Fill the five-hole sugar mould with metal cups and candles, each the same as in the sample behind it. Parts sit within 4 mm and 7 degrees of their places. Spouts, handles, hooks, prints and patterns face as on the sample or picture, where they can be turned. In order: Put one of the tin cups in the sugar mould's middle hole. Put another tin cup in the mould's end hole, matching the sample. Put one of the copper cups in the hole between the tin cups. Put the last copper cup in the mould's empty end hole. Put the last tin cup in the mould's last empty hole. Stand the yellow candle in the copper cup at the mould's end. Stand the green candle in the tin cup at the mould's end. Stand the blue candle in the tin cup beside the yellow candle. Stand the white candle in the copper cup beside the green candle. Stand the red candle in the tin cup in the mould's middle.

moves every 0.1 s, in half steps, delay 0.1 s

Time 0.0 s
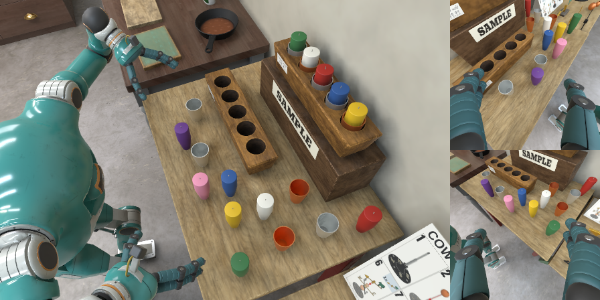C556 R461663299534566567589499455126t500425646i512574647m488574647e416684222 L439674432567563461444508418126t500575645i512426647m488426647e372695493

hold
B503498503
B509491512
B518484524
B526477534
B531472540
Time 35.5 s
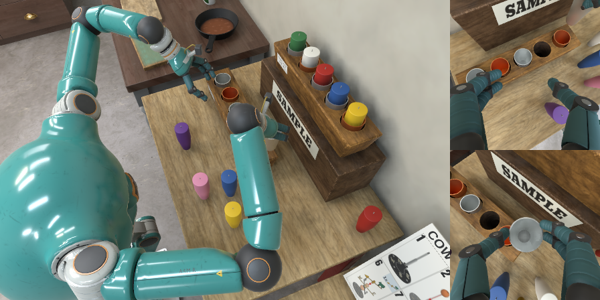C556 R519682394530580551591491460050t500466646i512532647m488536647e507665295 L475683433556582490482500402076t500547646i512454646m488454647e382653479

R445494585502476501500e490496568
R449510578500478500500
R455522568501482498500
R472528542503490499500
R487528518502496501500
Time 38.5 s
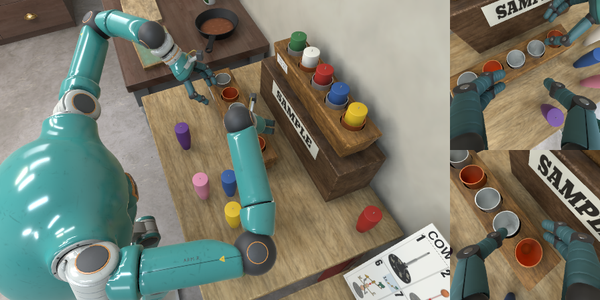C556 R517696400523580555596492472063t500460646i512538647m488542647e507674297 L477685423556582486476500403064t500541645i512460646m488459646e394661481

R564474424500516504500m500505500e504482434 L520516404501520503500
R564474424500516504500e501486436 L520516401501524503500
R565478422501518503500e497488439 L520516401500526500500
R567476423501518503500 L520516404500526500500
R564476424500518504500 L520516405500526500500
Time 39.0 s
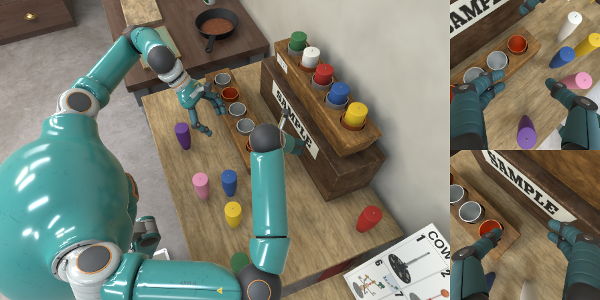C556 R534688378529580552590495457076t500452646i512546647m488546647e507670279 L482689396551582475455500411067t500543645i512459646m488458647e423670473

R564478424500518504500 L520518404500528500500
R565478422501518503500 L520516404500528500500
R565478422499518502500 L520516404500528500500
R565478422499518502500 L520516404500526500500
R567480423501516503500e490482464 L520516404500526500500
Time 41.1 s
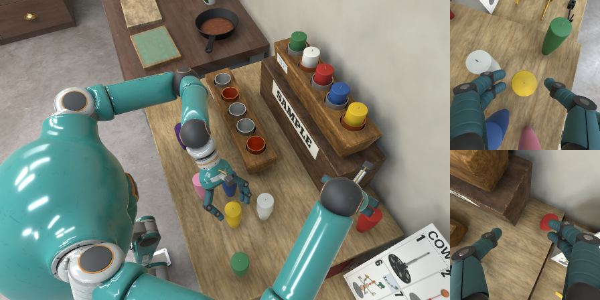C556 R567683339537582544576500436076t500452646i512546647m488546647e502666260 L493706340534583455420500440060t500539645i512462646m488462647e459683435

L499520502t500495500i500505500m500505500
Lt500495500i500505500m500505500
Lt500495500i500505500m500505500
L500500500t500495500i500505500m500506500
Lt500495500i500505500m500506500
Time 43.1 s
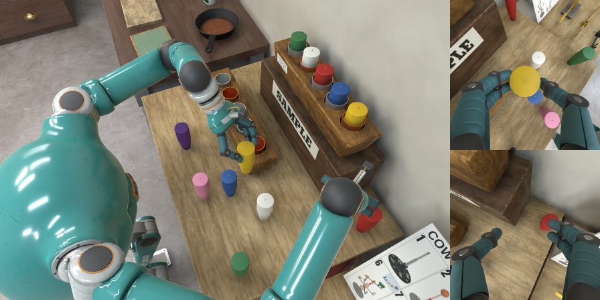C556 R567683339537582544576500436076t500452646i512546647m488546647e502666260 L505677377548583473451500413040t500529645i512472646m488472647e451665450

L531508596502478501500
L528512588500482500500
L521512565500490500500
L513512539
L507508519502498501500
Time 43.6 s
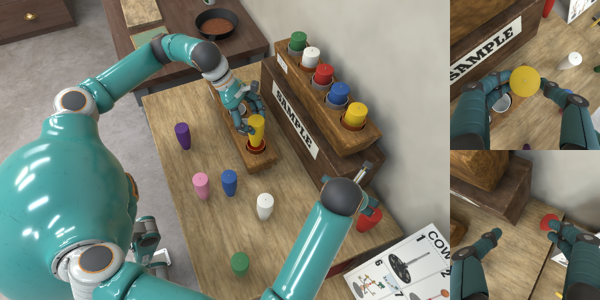C556 R567683339537582544576500436076t500452646i512546647m488546647e502666260 L511680394550584478460499408040t500529645i512472646m488472647e443667459

L503506508
hold
hold
hold
L498520499
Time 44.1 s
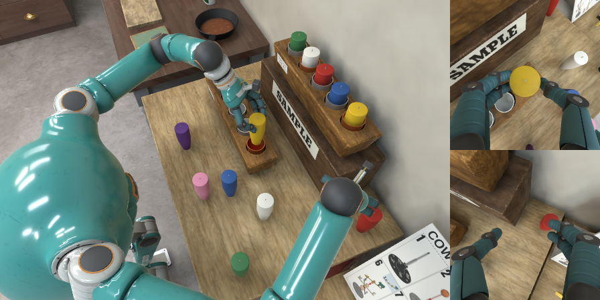C556 R567683339537582544576500435076t500452646i512546647m488546647e502666260 L512681395550584479461500408040t500529645i512472646m488472647e442667459

L500544500
L499562502
L499568502
L500564500
L500552500
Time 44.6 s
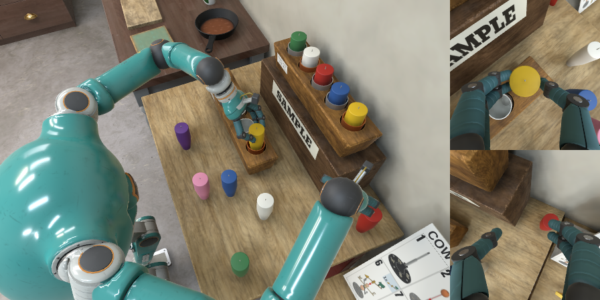C556 R567683339537582544576500436076t500452646i512546647m488546647e502666260 L512697395550584479461500408040t500529645i512472646m488472647e439676462

L498538499
L500526500
L500512500
hold
hold
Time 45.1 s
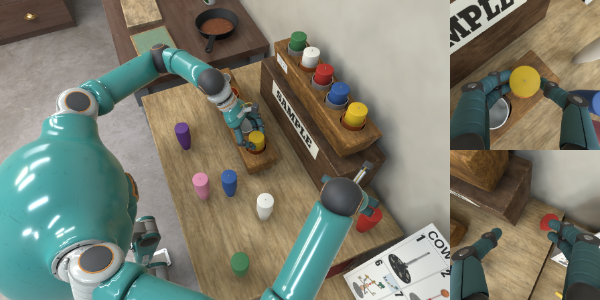C556 R567683339537582544576500436076t500452646i512546647m488546647e502666260 L512703395550584479461500408040t500529645i512472646m488472647e438679462

Lt500490497i500508498m500508498
L500494500t500497499i500503499m500503499
L499472497t500501500i500499500m500499500
L500446491498502499500t500502500i500498500m500498500
L497432472498506499500t500503500i500497500m500497500
L494428451500512500500t500504500i500496500m500496500
L490446427500520500500t500511500i500489500m500488500
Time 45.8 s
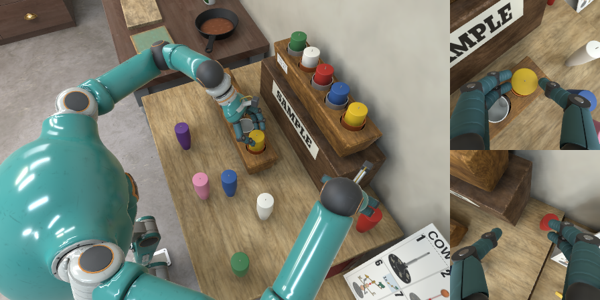C556 R567683339537582544576500435076t500452646i512546647m488546647e502666260 L511689389549583476457500410047t500533645i512469646m488469647e443672458

L486468407500526500500
L485492398500528500500t500507500i500492500m500492500
L486506397499530497500
L484516396498534499500
L484520396498536499500
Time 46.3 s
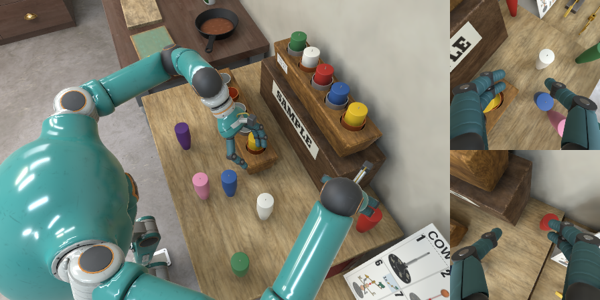C556 R567683339537582544576500435076t500452646i512546647m488546647e502666260 L507686365543583464436500423066t500542645i512459646m488459647e455671445

L486522397498536499500
L486522397498534499500
L486520397498534499500
L485522398499534497500
L484522396499532497500
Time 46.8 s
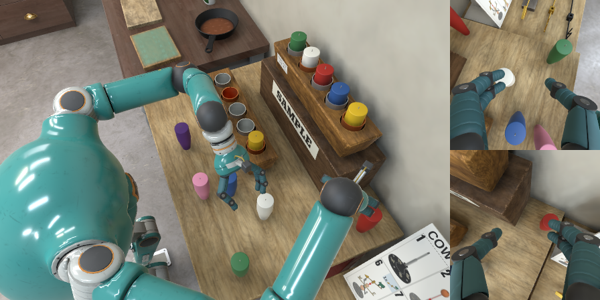C556 R567683339537582544576500435076t500452646i512546647m488546647e502666260 L502692336529582451414499448066t500542645i512459646m488459647e464674426

L485522398498528499500
L486522403498524499500
L488522413500520500500
L490518436500512500500
L494512460
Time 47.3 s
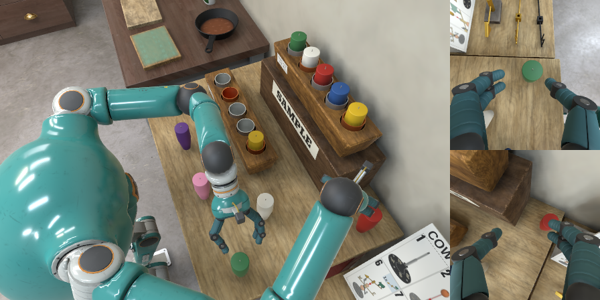C556 R567683339537582544576500435076t500452646i512546647m488546647e502666260 L498698308517582446405500470066t500542645i512459646m488459647e468675407

L499508479498502499500
L500506491
hold
L498500499
hold
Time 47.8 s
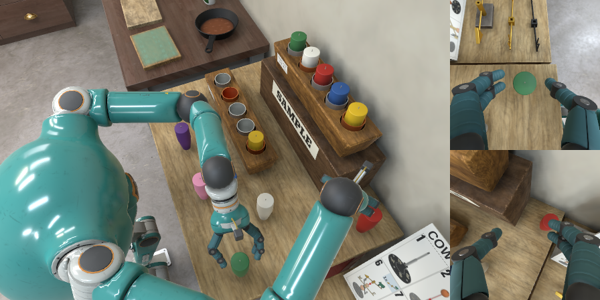C556 R567683339537582544576500436076t500452646i512546647m488546647e502666260 L497700305516582445404500471066t500542645i512459646m488459647e468676405

hold
L500522500t500496500i500504500m500504500
L500542500t500495500i500505500m500505500
L500546500t500495500i500505500
L500536500t500495500i500505500m500505500
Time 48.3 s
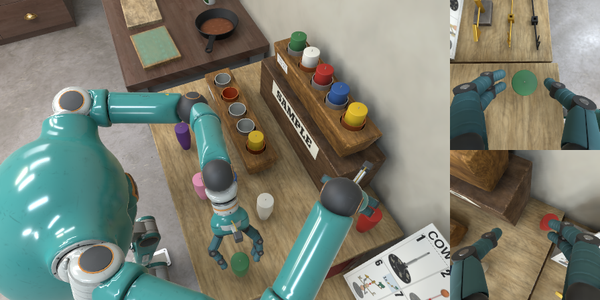C556 R567683339537582544576500436076t500452646i512546647m488546647e502666260 L497705305516582445404500471060t500539645i512462646m488462647e467680406

L498520499t500495500i500505500m500505500
Lt500495500i500505500m500505500
L500500500t500495500i500505500m500505500
Lt500495500i500505500m500505500
Lt500495500i500505500m500506500
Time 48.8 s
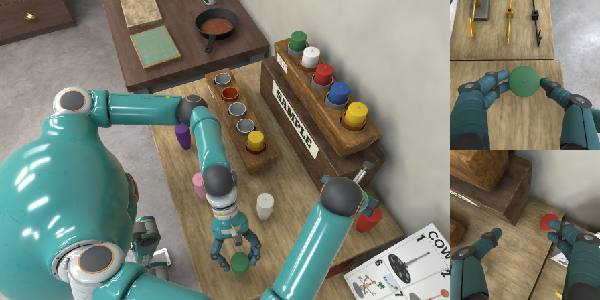C556 R567683339537582544576500435076t500452646i512546647m488546647e502666260 L497709305516582445404500471046t500532645i512469647m488469647e467682406

Lt500495500i500505500m500506500
Lt500498500i500501500m500502500
L500496500t500493498i500505499m500505498
L499480502t500488497i500508498m500509498
L500456504500498500500t500486496i500510497m500511497
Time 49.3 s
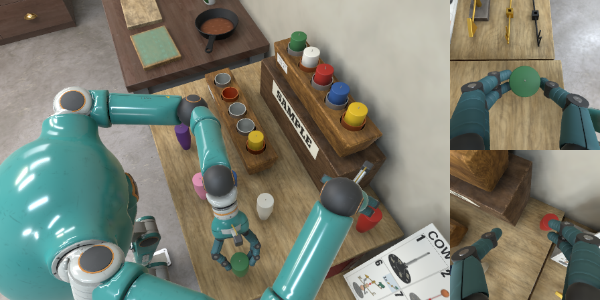C556 R567683339537582544576500436076t500452646i512546647m488546647e502666260 L497707305516582445404500471041t500529645i512472647m488471647e467681406

L500430515500494500500t500486496i500511497m500511497
L498412528500488500500m500512497
L496410547500480500500i500510498
L493422563500476500500
L492438580500472500500
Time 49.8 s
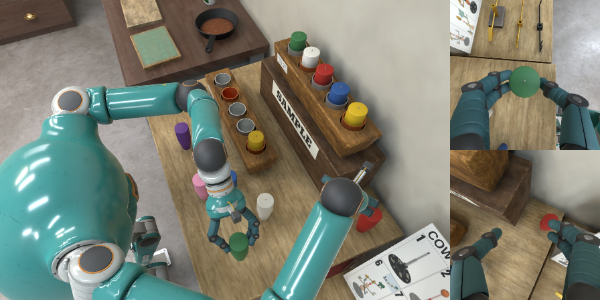C556 R567683339537582544576500436076t500452646i512546647m488546647e502666260 L496685318525582448410500455040t500529645i512472646m488472647e467668413

L491454591500470500500
L492472598500470500500e480492572
L490484601501468503500e475500572
L490488601501466503500
L491490600500466500500
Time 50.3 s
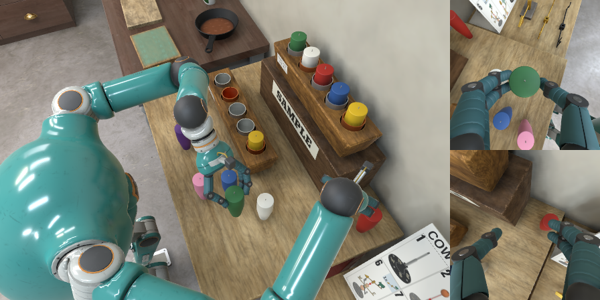C556 R567683339537582544576500436076t500452646i512546647m488546647e502666260 L495679343538582457426500433040t500529645i512472646m488472647e461665433

L492494598500464500500
L490492597501464503500
L491492595501464503500
L491492591500466500500
L491492591500466500500
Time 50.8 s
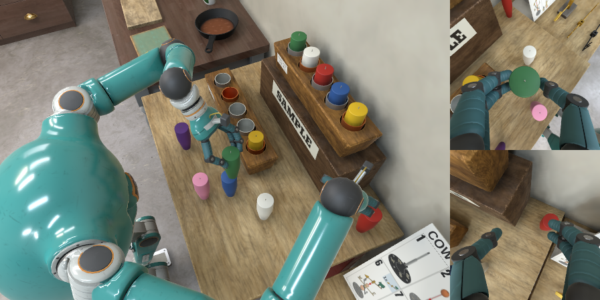C556 R567683339537582544576500436076t500452646i512546647m488546647e502666260 L493677370550582472453499412040t500529645i512472646m488472647e450663450

L491492591502464501500
L494492590502464501500
L494494590501464503500
L493494591499464502500
L492492593500464500500
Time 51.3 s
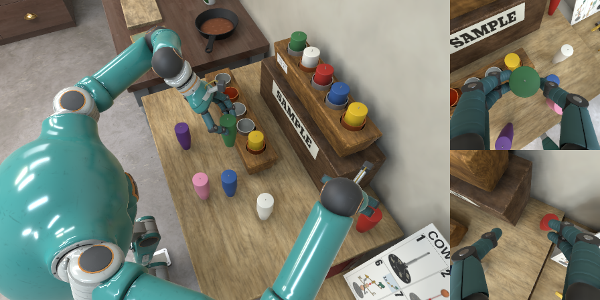C556 R567683339537582544576500436076t500452646i512546647m488546647e502666260 L491675395556583491485499401040t500529645i512472646m488472647e437661463

L490492592502466501500e438474539
L492490593502464501500e434468538
L493490596500464500500e439478531
L492494598500464500500e441490528
L491492600502466501500
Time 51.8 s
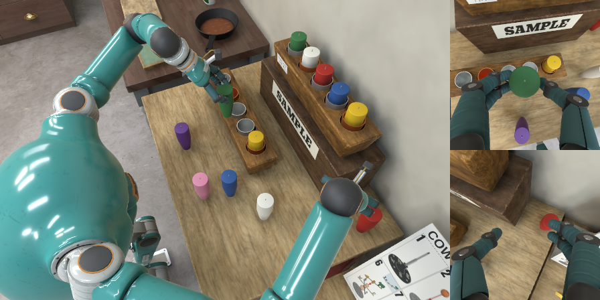C556 R567683339537582544576500436076t500452646i512546647m488546647e502666260 L489673422555583510519499402040t500529645i512472646m488472647e420656473

L492492602502466501500
L493494600500468500500
L493496600500468500500
L492500602502470501500
L491508600502474501500
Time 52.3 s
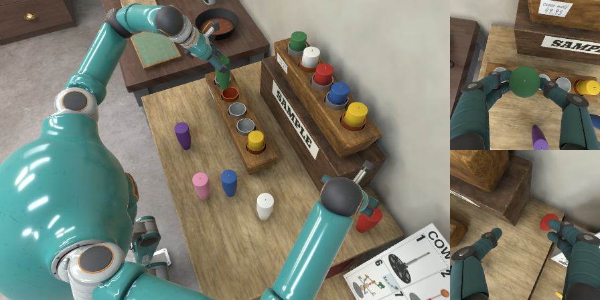C556 R567683339537582544576500436076t500452646i512546647m488546647e502666260 L487672453548583528550500413040t500529645i512472646m488472647e406655478

L492522589500478500500
L492532574500480500500
L496532547503488499500
L500528520503494499500
L500516504
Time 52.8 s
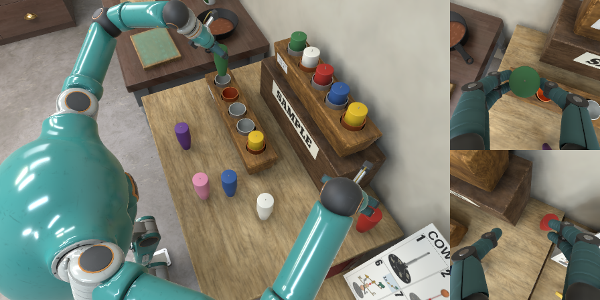C556 R567683339537582544576500436076t500452646i512546647m488546647e502666260 L486679467545583534560500420040t500529645i512472646m488472647e397656479

L500504500500500500500
hold
hold
L500504500
L500506500
L500504500
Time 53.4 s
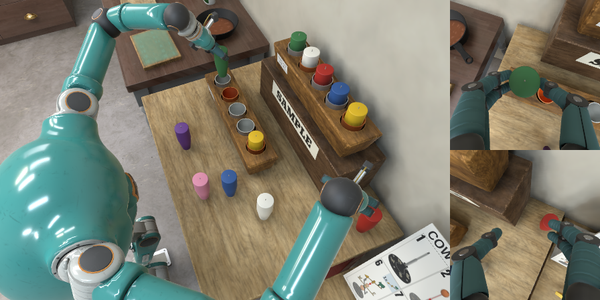C556 R567683339537582544576500435076t500452646i512546647m488546647e502666260 L486681467545583534560500420040t500529645i512472646m488472647e397656479

hold
hold
L497522501
L495544502
L497562503
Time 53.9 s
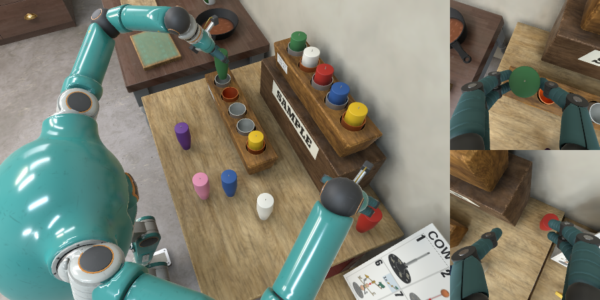C556 R567683339537582544576500436076t500452646i512546647m488546647e502666260 L486686467545583534560500420040t500529645i512472646m488472647e395657480

L497568503
L497564501
L498552499
L500536500
L500526500
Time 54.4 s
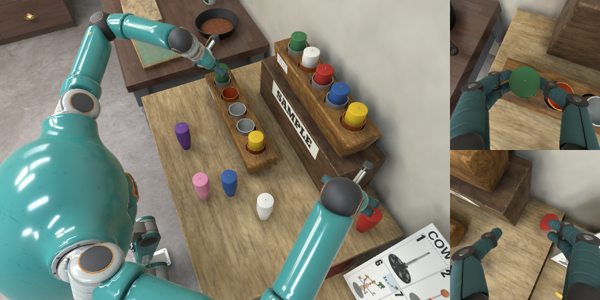C556 R567683339537582544576500436076t500452646i512546647m488546647e502666260 L485701468545583534560500420040t500529645i512472646m488472647e392660481

hold
L500504500
hold
hold
R512508499501514498500t500504500i500496500m500497500 Lt500489497i500508498m500508498
R521516497501526498500t500505500i500495500m500496500 L501494498t500496499i500503499m500503499e501490498
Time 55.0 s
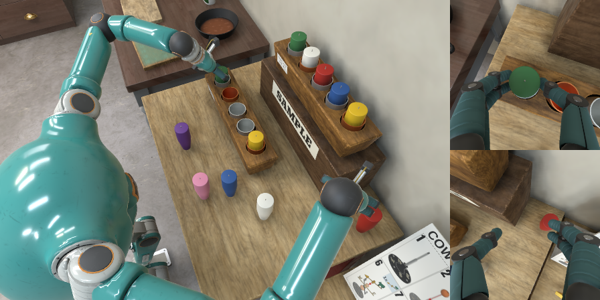C556 R568684339539582542574500432076t500453646i512545647m488546647e502667260 L485703468545583534560500420040t500529645i512472646m488472647e392661481

R524520496501532498500i500496500 L501474494t500501500i500499500m500499500
R522516495501534498500t500500499i500499500m500499500e504498511 L500450487t500502500i500498500m500498500
R520512496502534496500t500504499i500496499m500496499e504494511 L501440465500506500500t500503500i500497500m500497500
R519514498502534496500t500501500i500499500m500498500 L504444440500514500500t500504500i500496500m500496500
R519518498501534498500t500505500i500496500m500496500 L506462417499522502500t500511500i500489500m500489500
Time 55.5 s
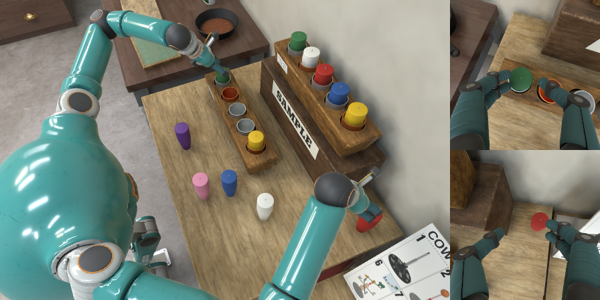C556 R574689338552580529549500413065t500458645i512540646m488541647e503667263 L485691460546583531556500417047t500532645i512469646m488468647e396658480

R519514498501534498500t500499500i500501500m500501500 L507478404500526500500
R519516498499534497500t500499500i500501500m500501500 L506496397500530500500m500493500
R519514498499534497500 L507504395500532500500
R519514498502534496500 L508510398499534502500
R519516498502534496500 L508512398499536502500t500501500
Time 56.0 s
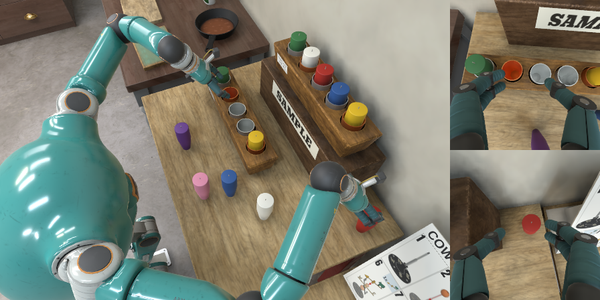C556 R580693336561579509515500401066t500458646i512541646m488541647e505669270 L487690429553583516527501404066t500542645i512459646m488459647e411662477

R523520498501534498500 L505514399499538502500
R525520498501532498500 L506514401498536499500
R521520497499520497500 L506514401498536499500
R518518495499510497500 L507512400500538500500
R513514495500504500500 L506512397500536500500e565514464
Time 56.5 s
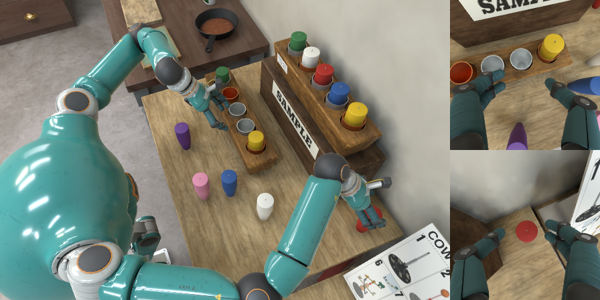C556 R585698335562578497495500400066t500458646i512541646m488541647e507671278 L488693404555583498496501400066t500542645i512459646m488459647e428667470

R507508499e501496503 L506514397499534502500e564508457
L506514397499534502500
L508514398498530499500
R500502500 L507514404498526499500
L505514414500522500500
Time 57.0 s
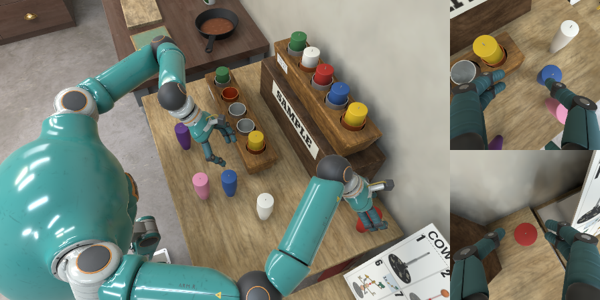C556 R586699335562579497495500400066t500458646i512541646m488541647e507671278 L490698373552583481465500406066t500542645i512459646m488459647e445670456

L503512437500512500500
L502508461500506500500
L501508478
L501506489
hold
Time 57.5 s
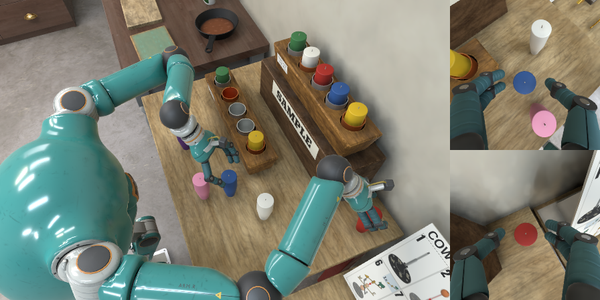C556 R586699335562578497495500400066t500458646i512541646m488541647e507671278 L490700365551584479461500408066t500542645i512459646m488459647e452672449

hold
hold
L499522502t500495500i500505500m500505500
L499544502
L501546503t500495500i500505500m500505500
L499536502t500495500i500505500m500505500
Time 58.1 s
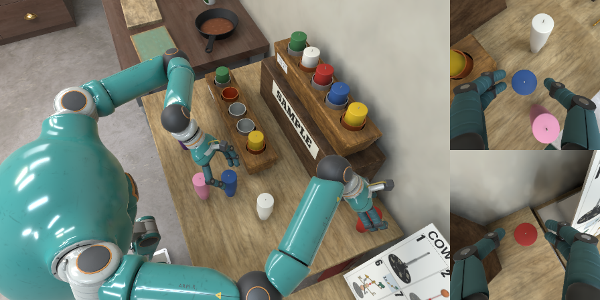C556 R586699335562578497495500400066t500458646i512541646m488541647e507671278 L490707365550584479461500408058t500538645i512463646m488463647e451676449

L500520500t500495500i500505500m500505500
L500508500t500495500i500505500m500505500
Lt500495500i500505500m500505500
Lt500495500i500505500m500505500
Lt500495500i500505500m500505500
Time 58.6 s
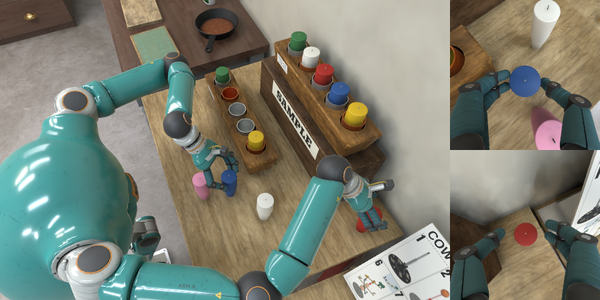C556 R586699335562578497495500400066t500458646i512541646m488541647e507671278 L490710365551584478461500408046t500532646i512469647m488469647e450678450

Lt500499500i500505500m500506500
Lt500496499i500502499m500503499
L500496500t500491497i500505498m500506498
L501476503t500485496i500508498m500509497
L503452503i500509498
L503424512i500510498m500510498
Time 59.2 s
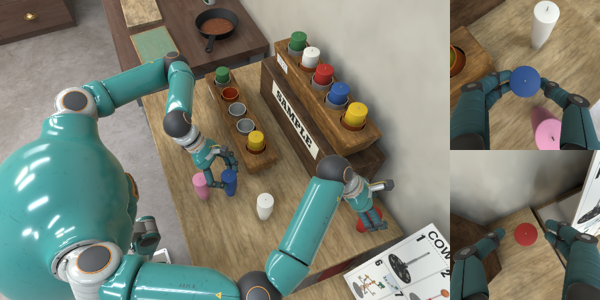C556 R586699335562578497495500400066t500458646i512541646m488541647e507671278 L491704366551584479461500408041t500529645i512472646m488472647e451675450

L507406523
R500500500 L513400539
L517408554
L520422571499500502500
L523434583
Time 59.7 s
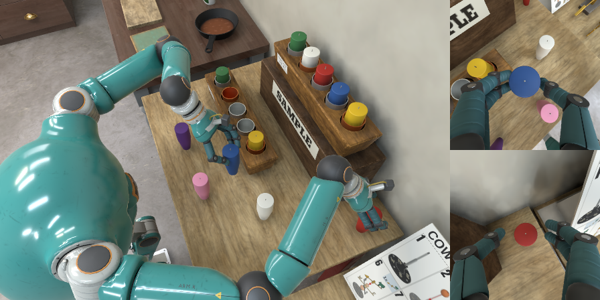C556 R586699335562578497495500400066t500458646i512541646m488541647e507671278 L494680378550584478461500408040t500529645i512472646m488472647e445662456

L526450591
L530462598502498501500
L531478600
L527492599
L523518583
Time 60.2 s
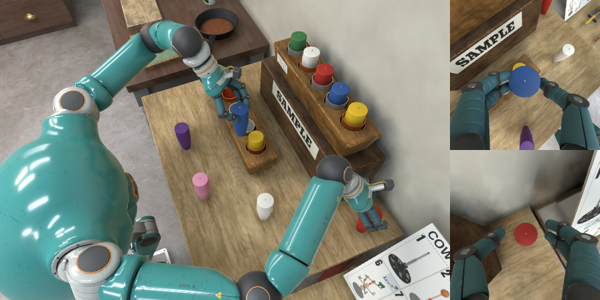C556 R586699335562578497495500400066t500458646i512541646m488541647e507671278 L502671404549584479461500408040t500529645i512472646m488472647e433660466

L518538561
L511542534
L505534513
L501522503
L499514502
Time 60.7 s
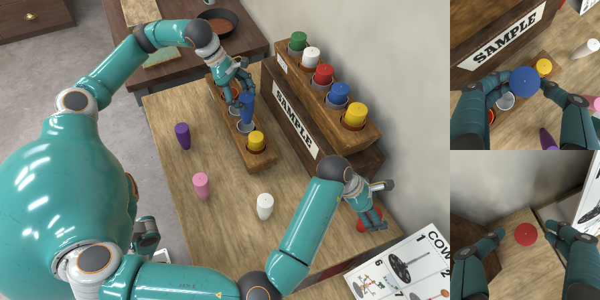C556 R586699335562578497495500400066t500458646i512541646m488541647e507671278 L505680413550584479461500408040t500529645i512472646m488472647e427666470

hold
hold
hold
L499520497
L498544499
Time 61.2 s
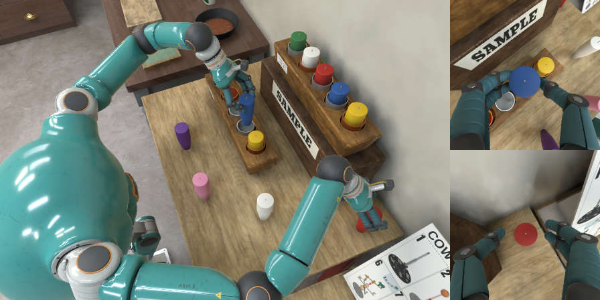C556 R586699335562578497495500400066t500458646i512541646m488541647e507671278 L505683413550584479461500408040t500529645i512472646m488472647e427667471

L500562500
L500568500
L498564499
L498550499
L498538499
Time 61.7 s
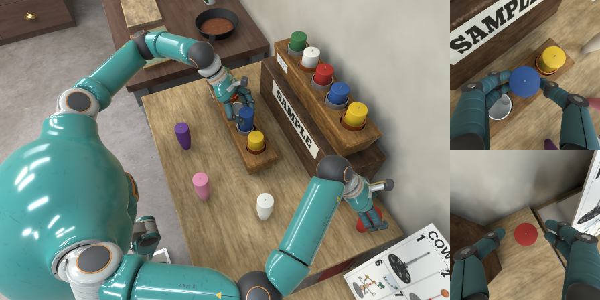C556 R586699335562579497495500400066t500458646i512541646m488541647e507671278 L505699413550584479461500408040t500529645i512472646m488472647e423675472

L498526499
L500512500
hold
hold
hold
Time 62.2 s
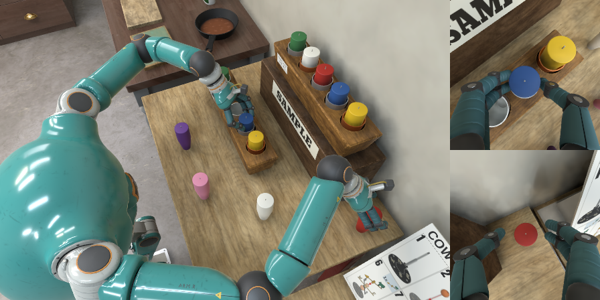C556 R586699335562578497495500400066t500458646i512541646m488541647e507671278 L505703413550584479461500408041t500529645i512472646m488472647e423677473

Lt500493499i500505499m500505499
Lt500499500i500501500m500501500
L500498500t500501500i500498500m500498500
Lt500502500i500497500m500497500
Lt500503500i500496500m500496500
Lt500508500i500492500m500492500
Lt500510500i500490500m500490500
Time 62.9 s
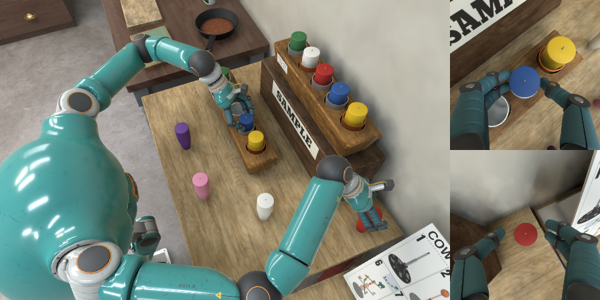C556 R586699335562578497495500400066t500458646i512541646m488541647e507671278 L505703413550584479461500408047t500533646i512468646m488468647e423677473

hold
Lt500505500
hold
hold
hold
L501488498
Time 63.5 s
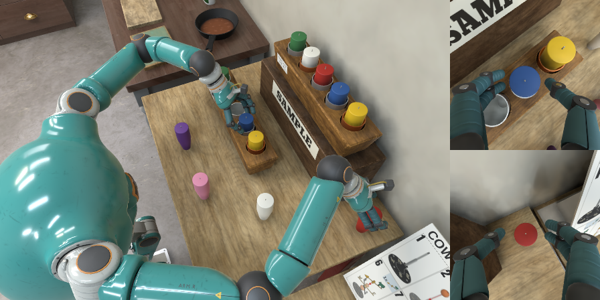C556 R586699335562578497495500400066t500458646i512541646m488541647e507671278 L505703413550584479461500408066t500542646i512459646m488459647e423677473

L501464498
L501438487
L503422475
L508426455
L512442437
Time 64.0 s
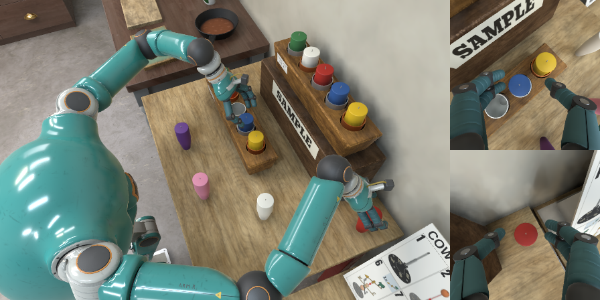C556 R586699335562578497495500400066t500458646i512541646m488541647e507671278 L505687408550584479461500408066t500542646i512459646m488459647e430669469

L515470421
L516494408499500497500e559486454
L517512402e559496448
L516524399
L517530402499500497500
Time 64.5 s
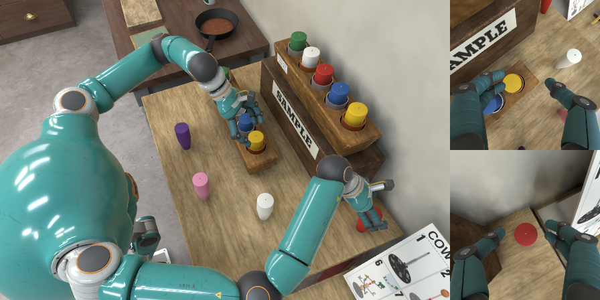C556 R586699335562578497495500400066t500458646i512541646m488541647e507671278 L509686383550584479461500408066t500542646i512459646m488459647e447667455

L516532404
L515532406499502497500
L516534404
L515532410499500497500
L515532416
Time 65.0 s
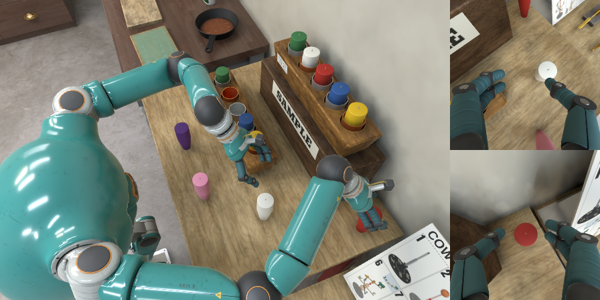C556 R586699335562578497495500400066t500458646i512541646m488541647e507671278 L514695357552583478461500408066t500542646i512459646m488459647e460670436

L511526434
L506518459
L504512478
L503508488
L501504494
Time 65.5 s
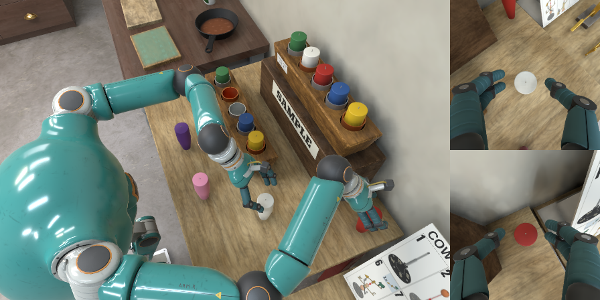C556 R586699335562578497495500400066t500458646i512541646m488541647e507671278 L516699346552583478461500408066t500542646i512459646m488459647e464672427

L499502497
hold
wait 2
L499522502t500495500i500505500m500505500
L499544502
L499548502t500495500i500505500m500505500
